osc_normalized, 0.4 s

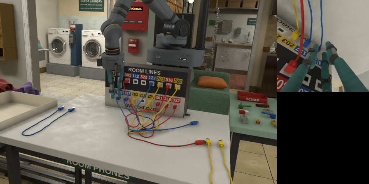R 424 -155 83, -19 0 -98, 97 -16 -18, 24. Base. Camera 1434 292 396, -92 -30 -26, -32 94 5

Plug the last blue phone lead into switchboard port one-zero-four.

[0.229, -0.332, 0.076, -0.016, -0.007, -0.064, 0.53, 0.000, 0.000, 0.000]
